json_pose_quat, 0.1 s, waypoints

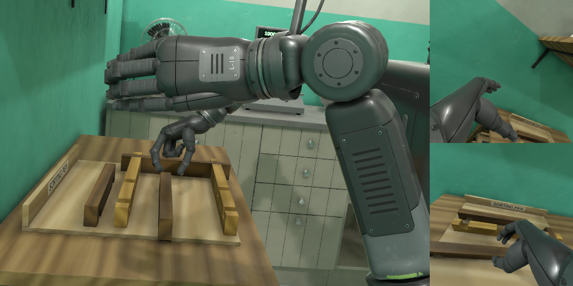R 473 -224 95, 11 38 -92, 96 -28 0, 34, tips 15 22 124, 24 71 125, 6 71 125, -10 40 66, -21 39 60. L 498 261 349, 34 -88 -34, -94 -34 -5, 96, tips 15 12 123, 21 -106 124, 4 -106 125, -13 -107 122, -28 -104 102. Base. Camera 489 832 406, -10 -97 -22, -99 8 11
{"right": {"position": [0.473, -0.224, 0.095], "rotation": [0.121, -0.783, -0.588, -0.160], "gripper": 0.034, "thumb": [0.015, 0.022, 0.124], "index": [0.024, 0.071, 0.125], "middle": [0.006, 0.071, 0.125], "ring": [-0.010, 0.040, 0.066], "little": [-0.021, 0.039, 0.060]}, "left": {"position": [0.498, 0.261, 0.349], "rotation": [0.314, 0.660, -0.481, 0.484], "gripper": 0.096, "thumb": [0.015, 0.012, 0.123], "index": [0.021, -0.106, 0.124], "middle": [0.004, -0.106, 0.125], "ring": [-0.013, -0.107, 0.122], "little": [-0.028, -0.104, 0.102]}, "base": [0.000, 0.000, 0.000]}

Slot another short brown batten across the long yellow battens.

{"right": {"position": [0.476, -0.196, 0.096], "rotation": [0.136, -0.730, -0.652, -0.153], "gripper": 0.035, "thumb": [0.015, 0.021, 0.124], "middle": [0.007, 0.071, 0.125], "ring": [-0.010, 0.040, 0.065]}, "left": {"position": [0.498, 0.261, 0.350]}, "base": [0.001, 0.001, 0.000]}
